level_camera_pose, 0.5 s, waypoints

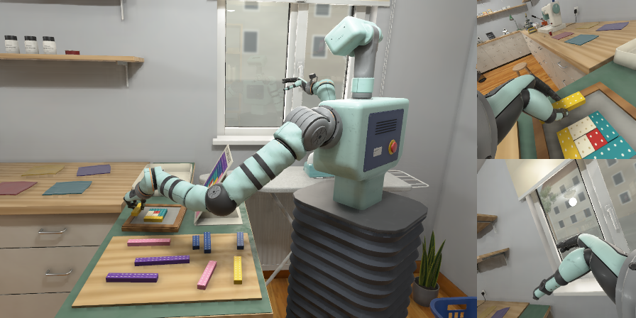R 221 52 1532, -97 20 14, 6 -38 92, 81, tips 13 -10 103, 18 89 104, 3 90 105. L -364 488 1067, 1 87 49, 100 -1 -1, 9, tips 13 -24 105, 13 -53 105, 5 -38 53. Base. Camera 551, 0 27 96, 100 -2 0
R555513633403520514506462592081t500500500i500500500m500500500 L409622517501587549600499499009t500500500i500500500m500500500 B500500500

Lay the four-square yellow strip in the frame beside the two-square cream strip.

R555513633403519514506462592081 L409625521501587550600499499000t501484495i502514495
